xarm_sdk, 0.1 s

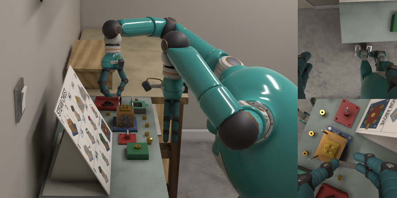R 524 -155 132, -6 22 -97, 83 55 8, 26, tips 0 -23 145, 12 19 146, -12 22 147. L 316 310 220, 0 -1 -100, 0 -100 1, 126, tips 0 75 145, 12 -74 147, -12 -74 147. Camera 350 1574 792, 2 -93 -36, -100 -4 4
right.set_servo_cartesian([523.5, -155.0, 131.6, 175.5, -12.7, 124.3])
right.set_gripper_position(178)
right.move_thumb(0.0, -23.2, 145.4)
right.move_index(11.5, 18.7, 145.8)
right.move_middle(-11.5, 22.0, 147.2)
left.set_servo_cartesian([316.3, 309.6, 219.7, 179.6, 0.0, 0.1])
left.set_gripper_position(850)
left.move_thumb(0.0, 75.1, 145.4)
left.move_index(11.5, -74.0, 146.6)
left.move_middle(-11.5, -74.0, 146.6)

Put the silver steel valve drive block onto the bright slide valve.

right.set_servo_cartesian([486.5, -152.6, 139.6, 175.5, -13.2, 113.8])
right.set_gripper_position(74)
right.move_thumb(0.0, -20.2, 144.6)
right.move_index(11.5, 19.0, 145.9)
right.move_middle(-11.5, 15.6, 145.1)
left.set_servo_cartesian([315.9, 309.5, 219.9, 179.6, -0.1, 0.0])
